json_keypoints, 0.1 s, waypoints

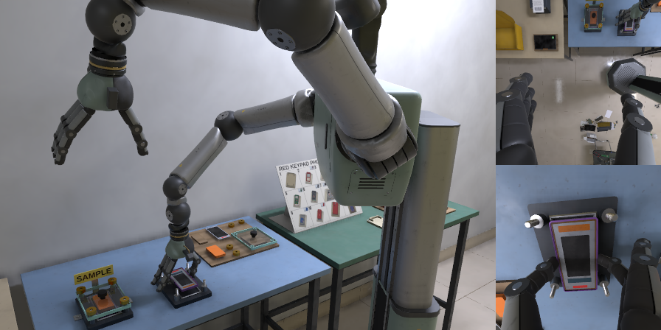R 529 -210 829, -1 -2 -100, 84 54 -2, 54, tips 0 -38 145, 23 87 142, 0 34 146, -23 87 142. L 592 259 1387, 20 -17 -97, -87 -49 -9, 126, tips 0 76 145, 23 -74 147, 0 -74 147, -23 -74 147. Base. Camera 337 1012 1588, -2 -96 -29, -100 1 1
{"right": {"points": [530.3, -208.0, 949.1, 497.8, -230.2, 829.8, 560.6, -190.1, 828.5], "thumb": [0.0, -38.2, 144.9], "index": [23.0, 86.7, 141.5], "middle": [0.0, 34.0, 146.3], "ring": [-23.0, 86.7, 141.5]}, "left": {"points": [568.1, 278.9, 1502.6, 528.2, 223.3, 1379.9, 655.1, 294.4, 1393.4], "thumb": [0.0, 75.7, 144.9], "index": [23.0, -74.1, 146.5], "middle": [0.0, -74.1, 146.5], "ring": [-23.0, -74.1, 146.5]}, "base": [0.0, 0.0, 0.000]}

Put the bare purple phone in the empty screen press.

{"right": {"points": [530.6, -210.1, 944.7, 504.6, -227.1, 825.0, 555.1, -194.7, 824.5], "thumb": [0.0, -24.7, 142.8], "index": [23.0, 89.6, 139.5], "middle": [0.0, 15.3, 142.1], "ring": [-23.0, 89.6, 139.4]}, "left": {"points": [567.9, 278.5, 1502.7, 528.1, 222.9, 1379.9, 655.0, 293.9, 1393.5]}, "base": [-0.1, 0.1, 0.000]}
